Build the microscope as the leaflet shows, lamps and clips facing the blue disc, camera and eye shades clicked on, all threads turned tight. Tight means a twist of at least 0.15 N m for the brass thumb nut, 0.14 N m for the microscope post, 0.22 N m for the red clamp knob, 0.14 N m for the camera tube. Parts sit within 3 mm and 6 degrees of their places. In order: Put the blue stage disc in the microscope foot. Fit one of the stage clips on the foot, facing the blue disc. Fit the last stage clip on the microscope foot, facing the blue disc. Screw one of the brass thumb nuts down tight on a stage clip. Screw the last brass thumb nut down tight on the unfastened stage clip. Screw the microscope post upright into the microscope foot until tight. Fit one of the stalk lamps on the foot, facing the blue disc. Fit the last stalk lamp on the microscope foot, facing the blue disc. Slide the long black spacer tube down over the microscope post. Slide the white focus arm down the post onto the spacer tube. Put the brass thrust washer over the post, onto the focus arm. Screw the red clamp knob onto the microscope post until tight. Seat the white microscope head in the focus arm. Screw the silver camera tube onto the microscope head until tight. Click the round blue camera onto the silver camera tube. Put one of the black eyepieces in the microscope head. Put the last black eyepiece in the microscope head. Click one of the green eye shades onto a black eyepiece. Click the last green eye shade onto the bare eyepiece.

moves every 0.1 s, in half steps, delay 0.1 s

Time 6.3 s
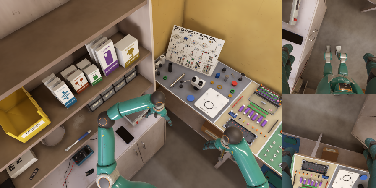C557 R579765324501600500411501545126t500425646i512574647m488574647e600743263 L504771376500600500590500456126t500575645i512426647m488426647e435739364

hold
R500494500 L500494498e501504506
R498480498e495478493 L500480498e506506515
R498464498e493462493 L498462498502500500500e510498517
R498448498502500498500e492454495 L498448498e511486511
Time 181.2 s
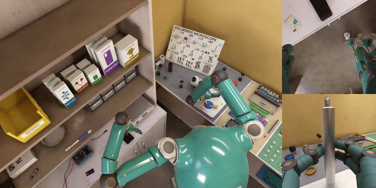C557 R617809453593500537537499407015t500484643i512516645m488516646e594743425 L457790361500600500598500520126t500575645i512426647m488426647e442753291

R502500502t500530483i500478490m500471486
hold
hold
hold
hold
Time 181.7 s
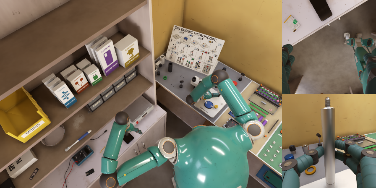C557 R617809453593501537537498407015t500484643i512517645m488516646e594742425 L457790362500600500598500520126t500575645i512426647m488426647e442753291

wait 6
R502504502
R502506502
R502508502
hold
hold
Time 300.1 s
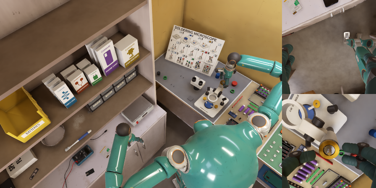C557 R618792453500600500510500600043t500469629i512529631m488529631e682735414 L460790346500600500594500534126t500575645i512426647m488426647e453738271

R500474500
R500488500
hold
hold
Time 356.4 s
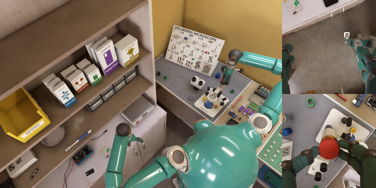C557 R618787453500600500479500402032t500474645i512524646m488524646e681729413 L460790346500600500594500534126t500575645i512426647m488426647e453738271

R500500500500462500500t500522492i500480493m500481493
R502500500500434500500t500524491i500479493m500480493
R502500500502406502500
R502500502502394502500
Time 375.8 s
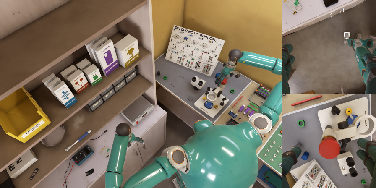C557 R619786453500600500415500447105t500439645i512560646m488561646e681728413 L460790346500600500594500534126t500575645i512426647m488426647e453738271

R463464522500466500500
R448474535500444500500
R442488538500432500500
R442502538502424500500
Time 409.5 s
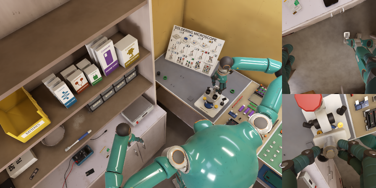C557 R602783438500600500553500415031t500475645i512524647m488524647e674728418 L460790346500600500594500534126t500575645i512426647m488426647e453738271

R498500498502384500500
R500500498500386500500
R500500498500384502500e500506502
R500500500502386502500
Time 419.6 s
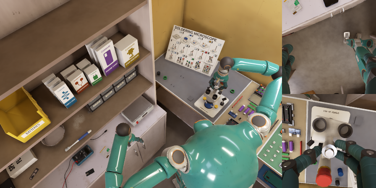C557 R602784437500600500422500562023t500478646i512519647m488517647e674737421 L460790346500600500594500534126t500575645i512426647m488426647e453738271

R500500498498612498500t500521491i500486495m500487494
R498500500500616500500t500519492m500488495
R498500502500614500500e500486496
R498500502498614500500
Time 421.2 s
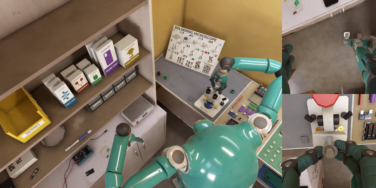C557 R602784437500600500560500420017t500482645i512518646m488515646e674728418 L460790346500600500594500534126t500575645i512426647m488426647e453738271

R500500500498616500500t500517493i500487496m500489496e499484494
R502500500500616500500t500519492i500485495m500487495
R502500500500616498500t500522490i500483494m500484494
R502500500498616498500t500524488i500481492m500482492
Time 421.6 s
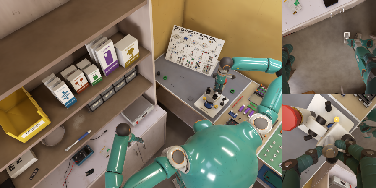C557 R602784437500600501477501403018t500482645i512518646m488516646e674726417 L460790346500600500594500534126t500575645i512426647m488426647e453738271

R502500500498616500500
R502500500498616500500
R502498498498616500500e501488494
R500498498500608500500t500521490i500482493m500484493
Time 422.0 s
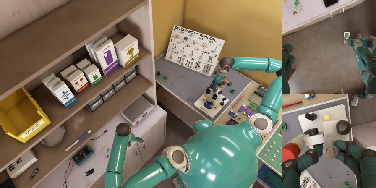C557 R602785437500600500412500453017t500483645i512518646m488516646e673725417 L460790346500600500594500534126t500575645i512426647m488426647e453738271

R500498498500568500500t500516493i500486495m500488495
R498498500500526500500
hold
hold
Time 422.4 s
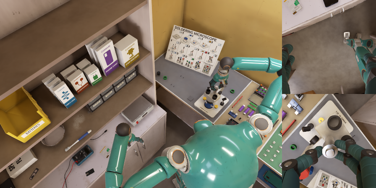C557 R602785437500600500400500493018t500482645i512518646m488516646e674723416 L460790346500600500594500534126t500575645i512426647m488426647e453738271

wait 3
R498498500
hold
hold
R500498500500498500500t500509497i500493498m500494498
R500498500500496500500t500499500i500499500m500499500
R500498500500492500500t500499500i500501500m500502500
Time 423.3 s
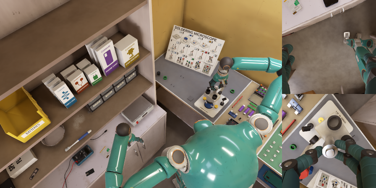C557 R602784437500600500400500492018t500482645i512518646m488516646e673723416 L460790346500600500594500534126t500575645i512426647m488426647e453738271

R500498500500486500500t500498500i500503500m500503500
R500498500500476500500t500497500i500504500m500504500
R500500500500462500500i500504500m500504500
R500500500502434500500i500501500
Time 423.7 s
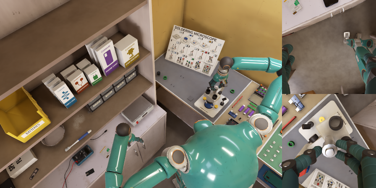C557 R602784437500600500402500481024t500478646i512521646m488519646e673724416 L460790346500600500594500534126t500575645i512426647m488426647e453738271

R500500500502406500500t500498500i500501500m500503500e500504502
R500500500500394500500m500503500
R500500500500392500500
R498500500502390502500t500499500
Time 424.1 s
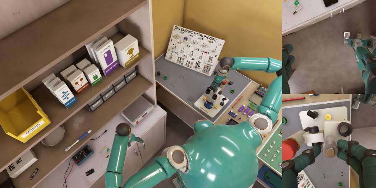C557 R602784437500600500431500427030t500476646i512523647m488522647e673725417 L460790346500600500594500534126t500575645i512426647m488426647e453738271

R498500500502390502500e498504502
R500500500502392500500
R500498500502392500500
R500500500500390500500
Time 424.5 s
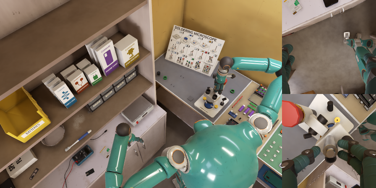C557 R602784437500600501506501400031t500475646i512523647m488524647e674726418 L460790346500600500594500534126t500575645i512426647m488426647e453738271

R498500500500390500500
R498500500502390500500e500504502
R500500500502390502500
R500500500502390502500
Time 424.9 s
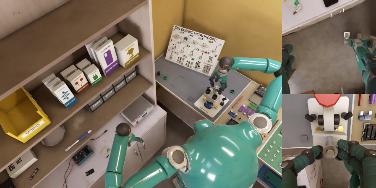C557 R601784437500600500577500436031t500475646i512523647m488524647e673729419 L460790346500600500594500534126t500575645i512426647m488426647e453738271

R500502500502390500500
R500500498502390500500e500504502
R500498498500392500500
R500498498500392502500
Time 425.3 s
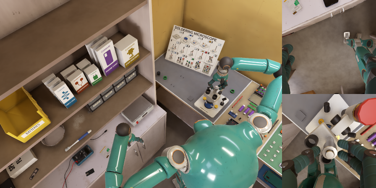C557 R601784437500600501599500513031t500475646i512523647m488524647e673731419 L460790346500600500594500534126t500575645i512426647m488426647e453738271

R500500500502390502500
R502502500502392500500e504506500
R500500500502392500500
R500500500502392500500
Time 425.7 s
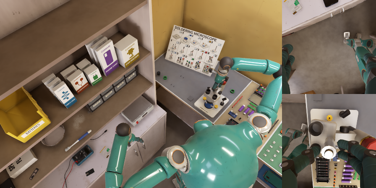C557 R602784437500600500558500581031t500475646i512523647m488524647e674732420 L460790346500600500594500534126t500575645i512426647m488426647e453738271

R502500500500398500500
R502500498500436500500
R500500500500476502500
hold
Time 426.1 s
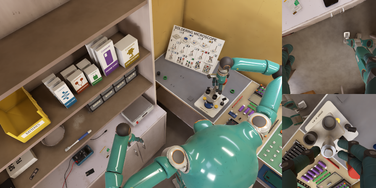C557 R602784437500600500495500600031t500475646i512523647m488524647e674735420 L460790346500600500594500534126t500575645i512426647m488426647e453738271

hold
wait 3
R500502500
hold
hold
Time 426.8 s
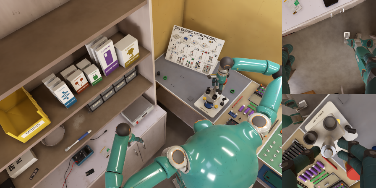C557 R602784437500600500493500600031t500475646i512523647m488524647e674735420 L460790346500600500594500534126t500575645i512426647m488426647e453738271

hold
R500500498500502498500t500505500i500495500m500495500
R500502498500504498500
R500502500500508500500t500505500i500495500m500495500
R500500500500514500500t500500499i500495500m500495500
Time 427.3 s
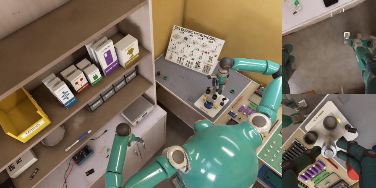C557 R602784437500600500495500600025t500478646i512520647m488521647e674735420 L460790346500600500594500534126t500575645i512426647m488426647e453738271

R500500500500524500500t500499500i500495500m500495500e498492498
R500502502500536500500i500499500m500495500
R500500500498564500500t500505499i500497499m500497499
R500500500498592498500t500515494i500491496m500491496
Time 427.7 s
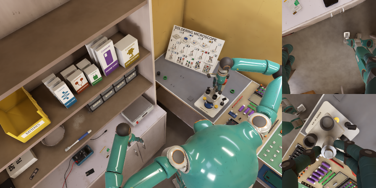C557 R602784437500600500512500599022t500477646i512517647m488517647e674734420 L460790346500600500594500534126t500575645i512426647m488426647e453738271

R500500500500604498500t500520492i500487495m500487494
R500500500500606500500t500518493e498488496
R500498502500606500500i500487495m500487495
R500498502498606500500
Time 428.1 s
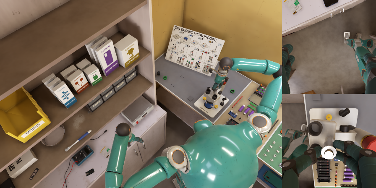C557 R602785437500600500575500566019t500480645i512516646m488516646e674732420 L460790346500600500594500534126t500575645i512426647m488426647e453738271

R500498502498608500500
R500498502500608498500e498486496
R500498502500608498500
R500498502500606500500
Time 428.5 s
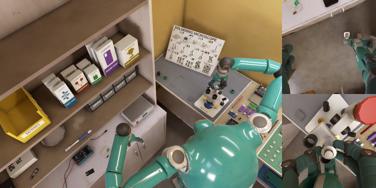C557 R602785437500600500600500492018t500480645i512516646m488516646e674730419 L460790346500600500594500534126t500575645i512426647m488426647e453738271

R500500502498606500500
R500500502498602500500t500518493i500486495m500486495
R500498502500578498500t500521491i500484494m500484494e498488498
R500498500500554498500t500523490i500482493m500482493
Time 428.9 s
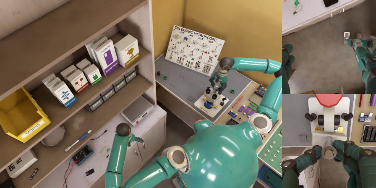C557 R602785437500600500566500425018t500480645i512516646m488516646e674729419 L460790346500600500594500534126t500575645i512426647m488426647e453738271

R500498500500540500500t500524489i500481492m500481492
R500498502500538500500
R500498502500538500500t500518493i500485495m500484494
R500498500500536500500t500517493m500485494
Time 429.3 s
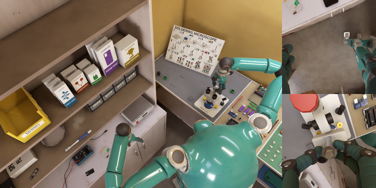C557 R602785437500600500536500407018t500481645i512516646m488516646e673728418 L460790346500600500594500534126t500575645i512426647m488426647e453738271

R500498500500536500500t500520491i500483493m500483493
R500500502500538500500t500519492i500484494m500484494
R500500502500538500500t500517493i500485494m500485494
R502498502500538500500t500520491i500483493m500483493
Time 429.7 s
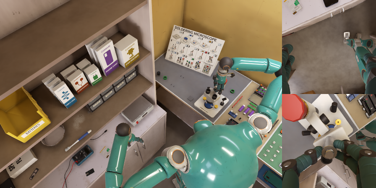C557 R602785437500600500508500400018t500481645i512516646m488516646e673727418 L460790346500600500594500534126t500575645i512426647m488426647e453738271

R502498502500538500500t500522490i500481493m500481492
R502500502500536500500t500523489i500481492m500480491e501488494
R502500502500528500500
R502500502500518500500
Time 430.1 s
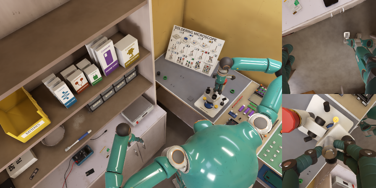C557 R602785437500600500481500402018t500481645i512516646m488516646e673726418 L460790346500600500594500534126t500575645i512426647m488426647e453738271

R500500502500514500500
R500500500500494500500
hold
hold
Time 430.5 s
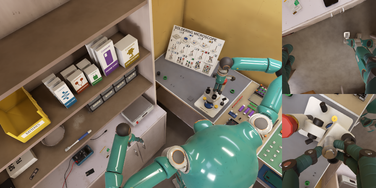C557 R602785437500600500475500403018t500481645i512516646m488516646e673726417 L460790346500600500594500534126t500575645i512426647m488426647e453738271

hold
hold
R500500502500494500500
R500500502500490500500
R500500500500486500500
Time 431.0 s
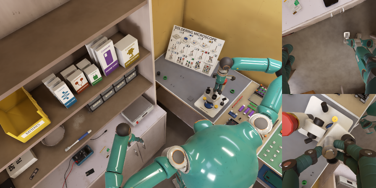C557 R602785437500600500478500403018t500481645i512516646m488516646e673726417 L460790346500600500594500534126t500575645i512426647m488426647e453738271

R500498500502486500500
R502498500502486500500
R502498500500486500500t500520491i500482493m500482492
R500498500500486500500t500515494i500486495m500486495 L500498500
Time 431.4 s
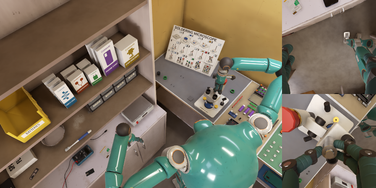C557 R602785437500600500487500401018t500481645i512516646m488516646e674726417 L460790346500600500594500534126t500575645i512426647m488426647e453738271

R500500500500488500500
R502500500500492500500
Rt500517493i500485494m500485494
Rt500519492i500483493m500483493
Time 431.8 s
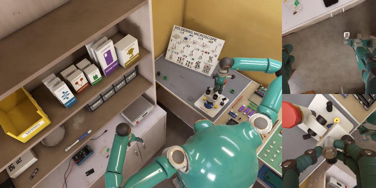C557 R602785437500600500495500400018t500481645i512516647m488516646e673726418 L460790346500600500594500534126t500575645i512426647m488426647e453738271

Rt500522490i500481492m500481492
Rt500518493i500485494m500485494
Rt500506498i500495498m500495498
R500498500t500499500i500501500m500501500
Rt500498500i500502500m500502500
Rt500497500i500503500m500503500
R502500500t500496500i500504500m500504500
Rt500492500i500509500m500510500
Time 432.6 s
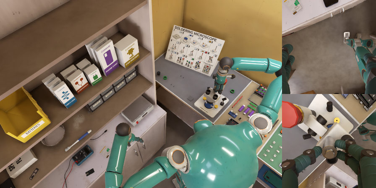C557 R602784437500600500496500400024t500478645i512519647m488519647e673726418 L460790346500600500594500534126t500575645i512426647m488426647e453738271

Rt500495500i500507500
Rm500505500
hold
hold
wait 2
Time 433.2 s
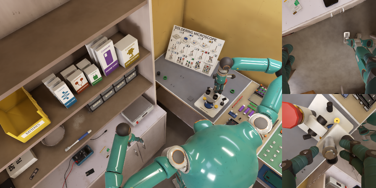C557 R602785437500600500496500400038t500472645i512527647m488528647e674726418 L460790346500600500594500534126t500575645i512426647m488426647e453738271

hold
R500496500
R500478500
R502458504
R508434521
R516418542
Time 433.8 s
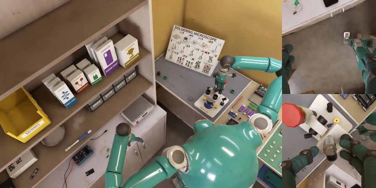C557 R602780437500600500496500400038t500472645i512527647m488528647e673725417 L460790346500600500594500534126t500575645i512426647m488426647e453738271

R524430559
R529456570500502500500e494490499
R535496582e493502505
R538530593502502500500
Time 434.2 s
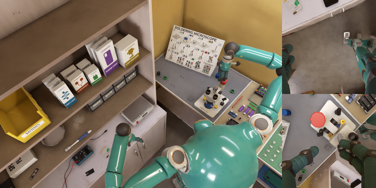C557 R607766449500600500495500400038t500472645i512527647m488528647e672722417 L460790346500600500594500534126t500575645i512426647m488426647e453738271

R542558595502504500500
R540572591
R537580587502502498500
R535584586502504498500
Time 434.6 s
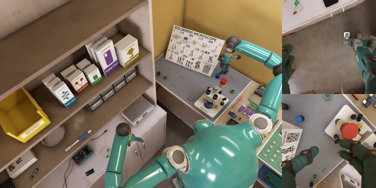C557 R616776469499600499493499400038t500472645i512527647m488528647e671728420 L460790346500600500594500534126t500575645i512426647m488426647e453738271

R535584584
R537588583502502500500
R534590578502502500500
R532594574502504500500
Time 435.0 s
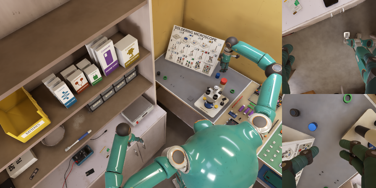C557 R624794487500600499491499400038t500472645i512527647m488528647e665737426 L460790346500600500594500534126t500575645i512426647m488426647e453738271

R526594561
R519592544
R510574523
R503552508
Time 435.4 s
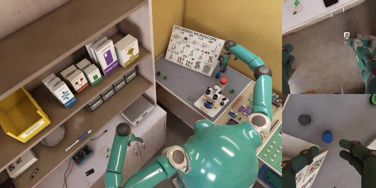C557 R630814500500600499490499401038t500472645i512527647m488528647e656749431 L460790346500600500594500534126t500575645i512426647m488426647e453738271

R500526502
hold
hold
hold
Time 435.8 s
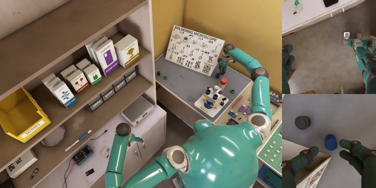C557 R630821501500600500490500401038t500472645i512527647m488528647e655753432 L460790346500600500594500534126t500575645i512426647m488426647e453738271

R494512497500502500500
R492526497
R492540495
R494544495
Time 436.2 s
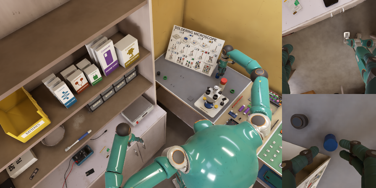C557 R629825501500600500489500401038t500472645i512527647m488528647e655754432 L460790346500600500594500534126t500575645i512426647m488426647e453738271

R496538498
R498528500
R500514500
R500504500
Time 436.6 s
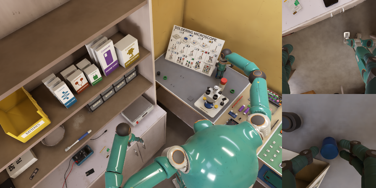C557 R628832501500600500489500401038t500472645i512527647m488528647e654758432 L460790346500600500594500534126t500575645i512426647m488426647e453738271

hold
hold
R502498500t500504501i500494500m500494500
hold
Rt500505500i500494500m500494500
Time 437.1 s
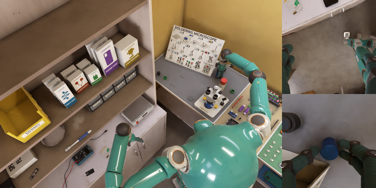C557 R629832501500600500489500401034t500474646i512524647m488525647e654758432 L460790346500600500594500534126t500575645i512426647m488426647e453738271

R500498500t500506500i500494500m500494500
Rt500506500i500494500m500494500
R500496500t500502499i500499499m500499499
R498480498t500509496i500493497m500493497
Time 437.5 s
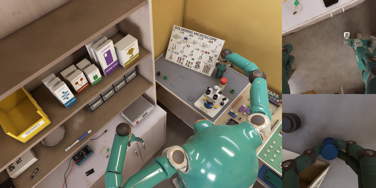C557 R629832501500600500489500401025t500478647i512520647m488520648e654758432 L460790346500600500594500534126t500575645i512426647m488426647e453738271

R497458494t500517493i500487495m500487495e510468497
R490430481t500522491i500483494m500483494
R484410466
R481398454t500521491m500483494
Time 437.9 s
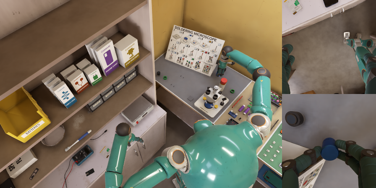C557 R627821498500600500489500401022t500480645i512519646m488520646e657752431 L460790346500600500594500534126t500575645i512426647m488426647e453738271

R477394449
R476394447
R476394445
R476394445
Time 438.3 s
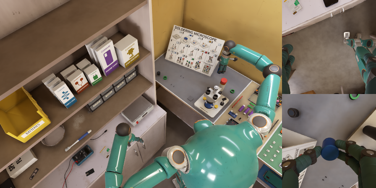C557 R622798486500600501489501401022t500480645i512519646m488520646e665739426 L460790346500600500594500534126t500575645i512426647m488426647e453738271

R476394445
R473398439
R469406430
R465424420498500500500e506460481
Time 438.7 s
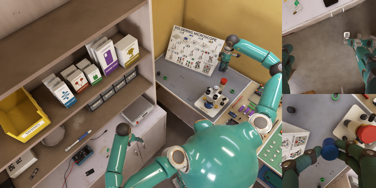C557 R616776473500600501488501401022t500480645i512519646m488520646e669729422 L460790346500600500594500534126t500575645i512426647m488426647e453738271

R460442409
R457468401
R457492397
R458508403
